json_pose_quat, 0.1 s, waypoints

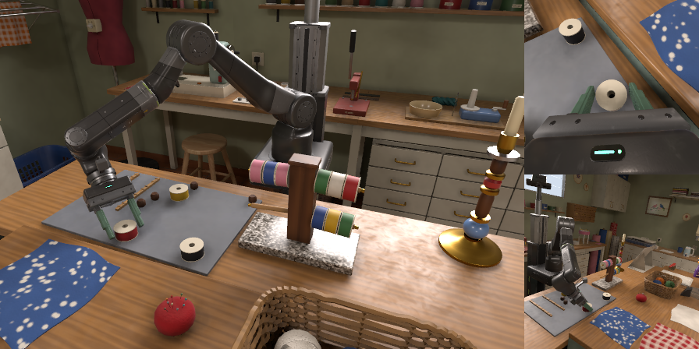R 642 -279 33, 36 61 -71, 86 -52 0, 63. Base. Camera 1212 255 570, -84 -27 -48, -31 95 0
{"arm": {"position": [0.642, -0.279, 0.033], "rotation": [0.188, -0.804, -0.454, -0.333], "gripper": 0.063}, "base": [0.000, 0.000, 0.000]}

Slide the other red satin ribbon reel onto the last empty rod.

{"arm": {"position": [0.642, -0.279, 0.027], "rotation": [0.186, -0.803, -0.458, -0.333], "gripper": 0.023}, "base": [0.000, 0.000, 0.001]}
